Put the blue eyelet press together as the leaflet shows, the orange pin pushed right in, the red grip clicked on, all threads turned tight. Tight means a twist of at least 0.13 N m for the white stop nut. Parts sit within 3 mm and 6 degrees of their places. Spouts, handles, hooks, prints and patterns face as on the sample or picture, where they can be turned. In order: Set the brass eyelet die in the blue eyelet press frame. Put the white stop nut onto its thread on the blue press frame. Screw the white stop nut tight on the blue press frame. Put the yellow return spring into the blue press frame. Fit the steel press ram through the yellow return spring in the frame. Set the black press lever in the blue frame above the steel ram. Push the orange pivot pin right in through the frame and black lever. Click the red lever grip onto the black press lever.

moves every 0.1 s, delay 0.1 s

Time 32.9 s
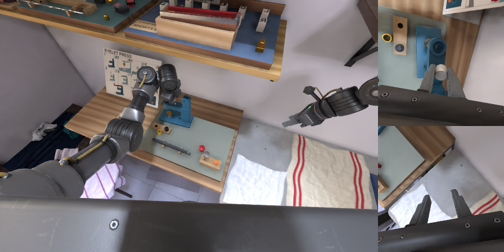C557 R609640346477593529578500562044e651566272 L478652390499596529541474587024e446609313 E502557

L503502500482493498500
L504501500484493498500
L503504499488495499500
L501505500494497499500
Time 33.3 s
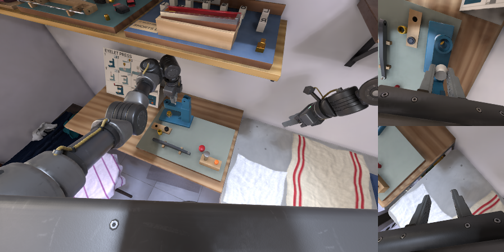C557 R609640346477593529578500562044e651566272 L480653390500600506533494594024e451596321 E502557

L499505500
L499502500
L499501500500500500500
L500500500
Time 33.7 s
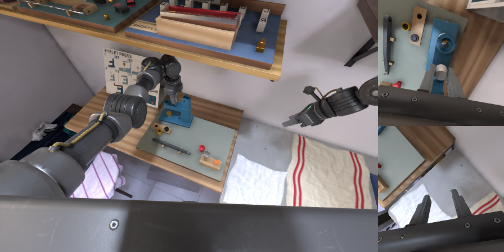C557 R609640346477593529578500562044e651566272 L480654390500600501530499595024e451592323 E502557

hold
hold
L500501499
L501503499
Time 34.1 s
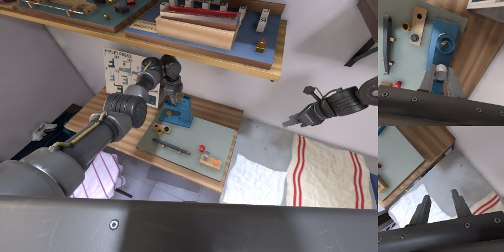C557 R609640346477593529578500562044e651566272 L480654390500600501530499595024e451592324 E502557

L501505499
L501505499
L500506500
L499506500
